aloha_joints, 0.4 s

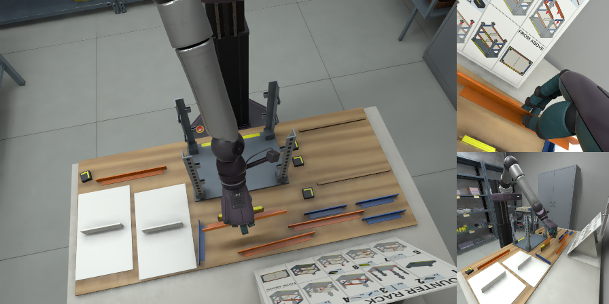R joints 26 80 22 74 27 -10 -55, 679 -90 130, 2 0 -100, 100 -3 2, 0, tips 15 39 125, 24 53 126, 7 54 125, -10 42 56, -22 42 51. Torso joints 973. Base. Camera 931 -137 992, -47 4 -88, 19 98 -5
[0.448, 1.401, 0.377, 1.291, 0.466, -0.181, -0.960, 0.00, 0.015, 0.039, 0.125, 0.024, 0.053, 0.126, 0.007, 0.054, 0.125, -0.010, 0.042, 0.056, -0.022, 0.042, 0.051, 0.973, 0.000, 0.000, 0.000]

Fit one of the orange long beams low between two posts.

[0.461, 1.230, 0.374, 1.477, 0.487, -0.207, -0.923, 0.00, 0.017, 0.049, 0.121, 0.023, 0.048, 0.124, 0.006, 0.050, 0.123, -0.010, 0.043, 0.056, -0.021, 0.042, 0.051, 0.974, 0.000, 0.000, 0.000]
